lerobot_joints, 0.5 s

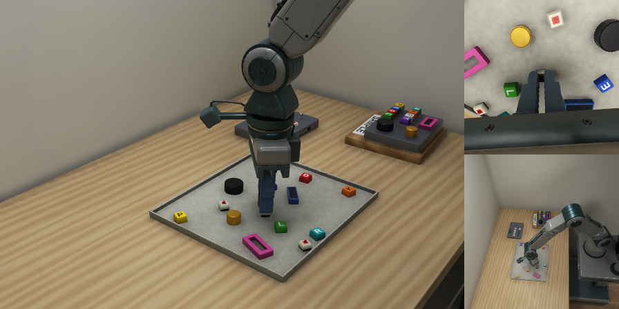R joints -23 34 -6 113 7 33 -31, 503 141 847, 0 0 -100, 68 -74 -1, 6. Torso joints 500. Base. Camera 81 780 1318, 54 -71 -45, -79 -62 2
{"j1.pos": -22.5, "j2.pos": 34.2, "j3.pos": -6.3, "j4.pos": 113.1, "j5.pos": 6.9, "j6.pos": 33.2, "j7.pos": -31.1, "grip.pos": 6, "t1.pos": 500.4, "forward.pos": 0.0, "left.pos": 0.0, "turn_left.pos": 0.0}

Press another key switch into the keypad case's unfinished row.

{"j1.pos": -22.7, "j2.pos": 31.4, "j3.pos": -7.3, "j4.pos": 112.8, "j5.pos": 6.7, "j6.pos": 36.1, "j7.pos": -29.5, "grip.pos": 0, "t1.pos": 500.2, "forward.pos": 0.0, "left.pos": 0.0, "turn_left.pos": 0.0}
